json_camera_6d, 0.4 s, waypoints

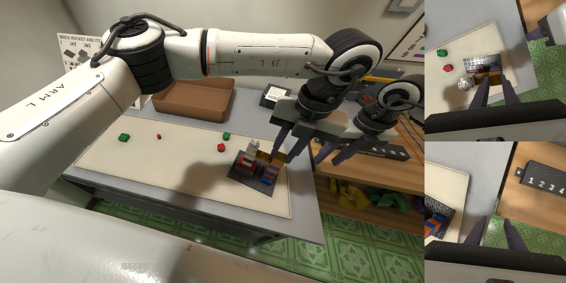R 384 64 502, 0 62 78, 100 8 -6, 48. L 195 39 421, 1 62 78, 89 35 -29, 31. Base. Head 14 52. Camera 500, 0 -62 -78
{"right": {"position": [0.384, 0.064, 0.502], "rotation": [0.098, -0.779, 0.619, 0.995, 0.079, -0.058], "gripper": 0.048}, "left": {"position": [0.195, 0.039, 0.421], "rotation": [0.455, -0.700, 0.550, 0.890, 0.352, -0.288], "gripper": 0.031}, "base": [0.000, 0.000, 0.000], "head": [0.250, 0.900]}

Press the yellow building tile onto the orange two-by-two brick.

{"right": {"position": [0.385, 0.064, 0.503], "rotation": [0.098, -0.779, 0.620, 0.995, 0.079, -0.058], "gripper": 0.048}, "left": {"position": [0.193, 0.048, 0.433], "rotation": [0.453, -0.699, 0.553, 0.892, 0.355, -0.282], "gripper": 0.000}, "base": [0.000, 0.000, 0.000], "head": [0.250, 0.900]}
